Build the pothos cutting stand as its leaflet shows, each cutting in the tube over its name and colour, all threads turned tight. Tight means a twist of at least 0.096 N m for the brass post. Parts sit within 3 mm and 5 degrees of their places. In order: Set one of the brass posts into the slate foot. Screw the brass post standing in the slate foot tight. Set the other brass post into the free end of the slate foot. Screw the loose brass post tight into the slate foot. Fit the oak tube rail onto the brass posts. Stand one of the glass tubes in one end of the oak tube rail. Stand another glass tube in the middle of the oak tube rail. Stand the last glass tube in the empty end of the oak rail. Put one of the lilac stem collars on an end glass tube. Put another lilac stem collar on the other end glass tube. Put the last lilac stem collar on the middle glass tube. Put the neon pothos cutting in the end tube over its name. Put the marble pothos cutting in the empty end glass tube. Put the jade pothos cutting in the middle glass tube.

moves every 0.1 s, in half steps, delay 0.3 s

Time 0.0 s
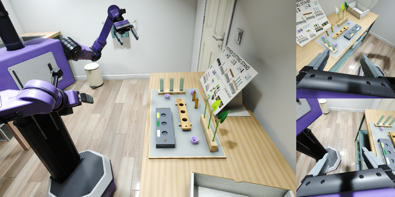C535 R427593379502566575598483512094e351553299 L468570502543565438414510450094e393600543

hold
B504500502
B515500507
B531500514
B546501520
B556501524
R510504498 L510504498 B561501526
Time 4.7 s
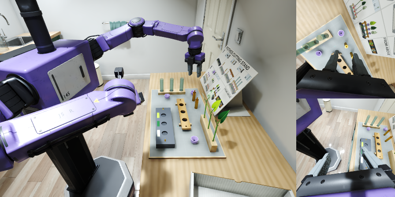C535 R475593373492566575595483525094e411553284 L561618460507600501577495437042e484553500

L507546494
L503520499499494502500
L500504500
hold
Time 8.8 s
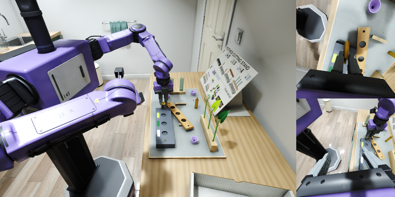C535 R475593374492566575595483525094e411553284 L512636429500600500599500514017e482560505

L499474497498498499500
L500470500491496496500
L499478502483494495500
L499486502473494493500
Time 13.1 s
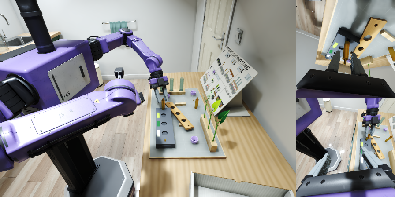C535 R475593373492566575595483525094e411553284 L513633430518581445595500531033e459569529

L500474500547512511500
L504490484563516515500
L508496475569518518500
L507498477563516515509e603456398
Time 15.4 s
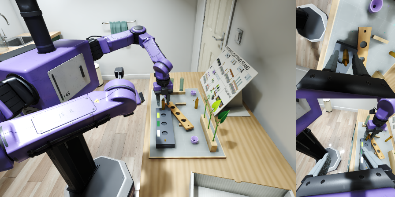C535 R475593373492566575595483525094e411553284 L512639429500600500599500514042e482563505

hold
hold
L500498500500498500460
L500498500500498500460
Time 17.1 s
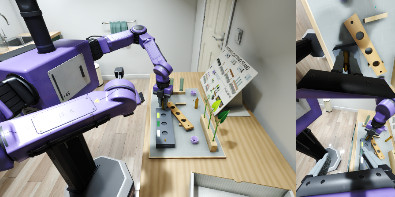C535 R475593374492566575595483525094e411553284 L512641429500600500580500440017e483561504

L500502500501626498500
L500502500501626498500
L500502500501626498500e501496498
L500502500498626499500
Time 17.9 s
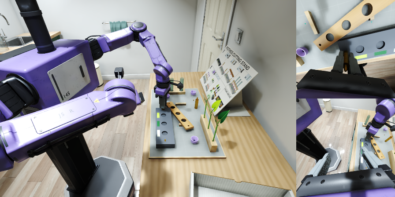C535 R475593373492566575595483525094e411553284 L512641430499600500448500415017e483557503

L498502499498626499500
L498502499498626499500
L498502499498626499500
L498502499498626499500
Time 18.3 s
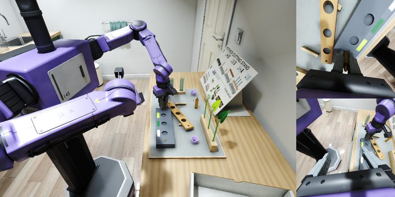C535 R475593373492566575595483525094e411553284 L513641430500600500401500485017e483554501

L498502499500626500500
L498502499500624500500
L498502499499624502500
L498502499499624502500
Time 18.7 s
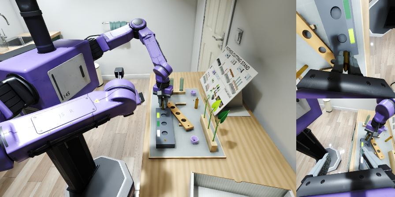C535 R475593373492566575595483525094e411553284 L513641430500600500414500551017e483553501

L498502499500626500500
L498504499500626500500
L498504499500626500500
L498504499500618500500
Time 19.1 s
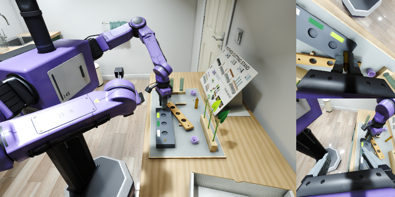C535 R475593373492566575595483525094e411553284 L513641430500600500474500596017e483550499

L498504499500582500500
hold
L498502499500512500500
hold
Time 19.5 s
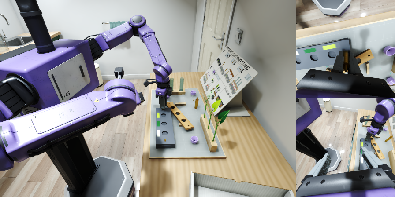C535 R475593373492566575595483525094e411553284 L513641429500600500547500588017e483549499

hold
L498502499500498500516
hold
hold
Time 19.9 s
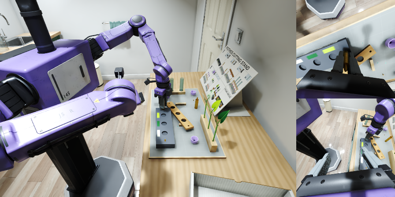C535 R475593373492566575595483525094e411553284 L513641429500600500556500583017e483548498

hold
L500500500500492500500
L500500500500456500500e500510504
L500500500500412500500
L500500500500382500500
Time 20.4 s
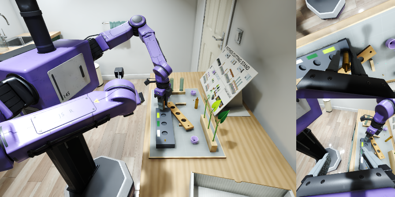C535 R475593373492566575595483525094e411553284 L512642429500600500556500583033e483548498

L502500501500372500500
L500500500499372502500
L500500500500372500500
L500500500500372500500
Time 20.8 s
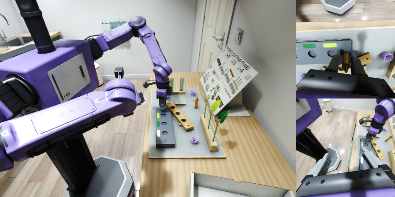C535 R475593373492566575595483525094e411553284 L512642429500600500516500599033e483550499

L500500500500370500500
L500500500498370499500
L500500500498370499500
L499500502500372500500
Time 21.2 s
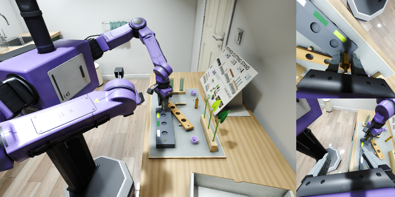C535 R475593373492566575595483525094e411553284 L512642429500600500441499580033e483551500

L500500500500372500500
L500500500500372500500e500516506
L500500500500370500500
L500500500500370500500
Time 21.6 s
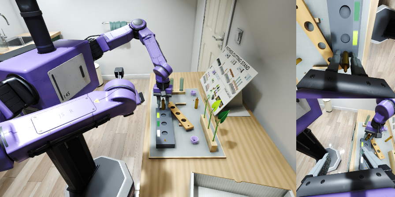C535 R475593373492566575595483525094e411553284 L512642430500600500400500503033e483554501

L500500500500370500500
L500500500500372500500
L500500500500372500500
L498500499500372500500
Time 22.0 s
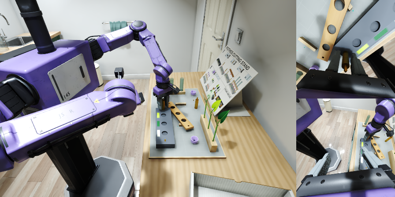C535 R475593373492566575595483525094e411554284 L512642429500600500429500430033e483556502

L498500499500370500500
L500500500500370500500
L499500502500372500500
L500500500500372500500e500520506
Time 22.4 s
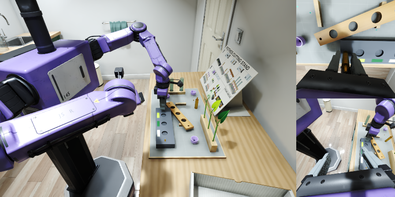C535 R475593373492566575595483525094e411554284 L512642429500600500500500400033e483558503

L500500500500378500500
L500500500500414500500
L500500500500458500500
hold
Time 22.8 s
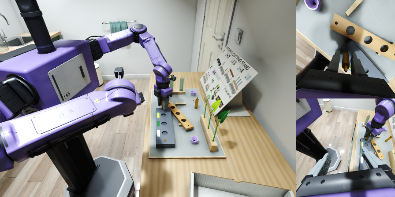C535 R475593373492566575595483525094e411553284 L512642429500600500572500431033e483561504

hold
hold
L500500500500500500467
hold
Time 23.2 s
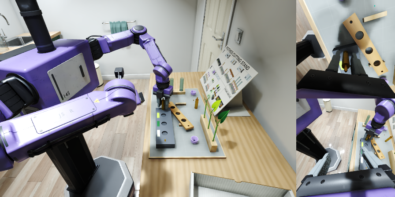C535 R475593373492566575595483525094e411553284 L512642429500600500588500453033e483562504

hold
hold
L500500500500524500500
L500500500500568500500
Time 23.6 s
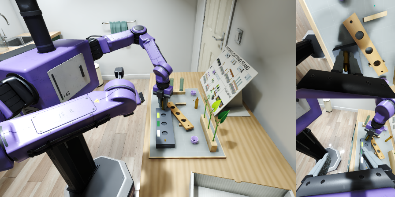C535 R475593373492566575595483525094e411553284 L512642429500600500588500453017e483562504

L500500500500606500500
L500500500500624500500
L500500500500628500500
L500500500500628500500
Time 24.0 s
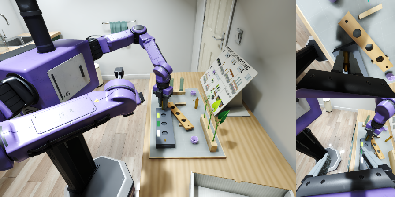C535 R475593373492566575595483525094e411553284 L512642429500600500575500434017e483562504

L500500500500630500500
L500500500500630500500
L500500500500630500500
L500500500500628500500
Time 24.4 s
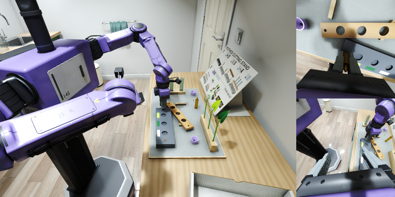C535 R475593374492566575595483525094e411553284 L512642429500600500506500400017e483559503

L500500500500628500500
L500500500500628500500
L501500498500630500500e499492497
L501500498500630500500
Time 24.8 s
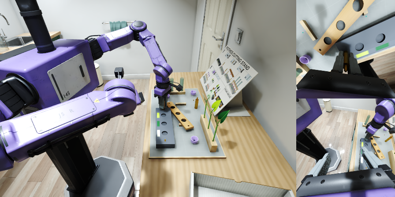C535 R475593374492566575595483525094e411553284 L512642430500600500432500427017e483556502

L499500497500630500500
L499500497500628500500
L499500497500628500500
L498500499500630500500
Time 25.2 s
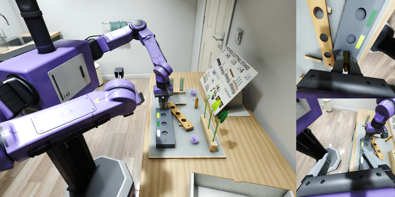C535 R475593374492566575595483525094e411554284 L513642430500600500400500508017e483554501

L498500499500630500500
L498500499500630500500
L498500499500628500500
L498500499500628500500
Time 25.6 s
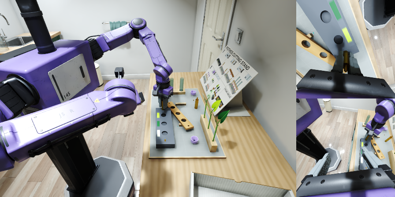C535 R475593373492566575595483525094e411554284 L513642430500600500436500577017e483551500

L498500499500630500500
L498500499500630500500
L498500499500606500500
L498500499500562500500
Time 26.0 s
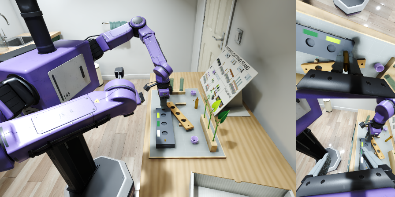C535 R475593373492566575595483525094e411554284 L513642430500600500511500599017e483549499

hold
hold
hold
L498500499500500500516
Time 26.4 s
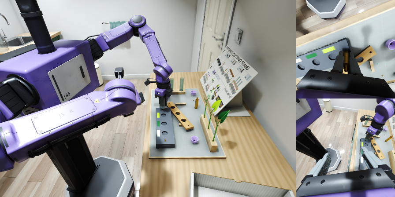C535 R475593373492566575595483525094e411554284 L513642429500600500555500583017e483548498

hold
hold
hold
L500500500500492500500
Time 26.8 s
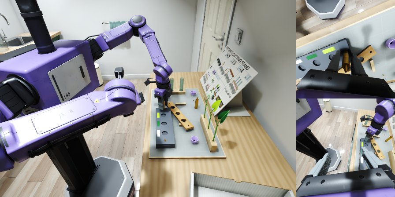C535 R475593373492566575595483525094e411554284 L512642429500600500556500583033e483548498

L499500502500456500500
L499500502500412500500
L500500500500382500500e501516509
L500500500500372500500
L500500500500372500500
